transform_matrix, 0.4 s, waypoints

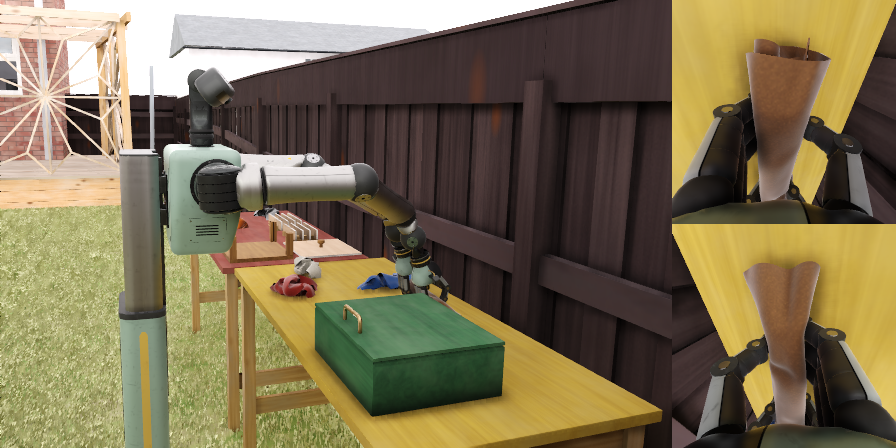R 746 -71 50, 38 0 -92, -92 -1 -38, 5, tips 0 -18 145, 23 4 146, 0 5 146, -23 3 147. L 750 64 47, 37 1 -93, 93 0 37, 15, tips 0 20 144, 23 -11 146, 0 -13 147, -23 -13 147. Base. Camera -126 -1734 634, 31 94 -18, 95 -31 1
right matrix: 0.005 -0.925 0.380 0.746 -1.000 -0.005 0.001 -0.071 0.001 -0.380 -0.925 0.050; gripper: 0.005; thumb: 0.000 -0.018 0.145; index: 0.023 0.004 0.146; middle: 0.000 0.005 0.146; ring: -0.023 0.003 0.147
left matrix: -0.002 0.930 0.368 0.750 1.000 -0.002 0.010 0.064 0.010 0.368 -0.930 0.047; gripper: 0.015; thumb: 0.000 0.020 0.144; index: 0.023 -0.011 0.146; middle: 0.000 -0.013 0.147; ring: -0.023 -0.013 0.147
base: 0.000 0.000 0.000

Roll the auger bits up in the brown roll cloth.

right matrix: 0.004 -0.925 0.380 0.738 -1.000 -0.004 0.001 -0.071 0.000 -0.380 -0.925 0.043; gripper: 0.003; thumb: 0.000 -0.017 0.144; index: 0.023 0.003 0.146; middle: 0.000 0.003 0.145
left matrix: -0.003 0.930 0.368 0.740 1.000 0.000 0.009 0.064 0.009 0.368 -0.930 0.041; gripper: 0.000; thumb: 0.000 0.008 0.140; index: 0.023 -0.003 0.143; middle: 0.000 -0.004 0.143; ring: -0.023 -0.005 0.143
